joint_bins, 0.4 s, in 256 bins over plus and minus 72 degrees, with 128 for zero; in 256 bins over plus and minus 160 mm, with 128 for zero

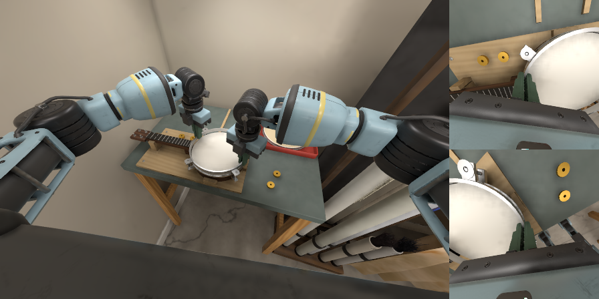R joints 107 12 -92 86 -93 87 -75, 491 -7 79, 0 0 -100, -51 -86 0, 4. L joints 103 26 -84 71 83 -91 -166, 597 176 78, -1 0 -100, -51 -86 0, 4. Torso joints 452. Base. Camera 164 11 502, 65 9 -75, 14 -99 0

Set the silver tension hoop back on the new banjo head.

127 128 127 128 127 127 128 0 127 128 128 128 127 129 128 0 128 128 128 128
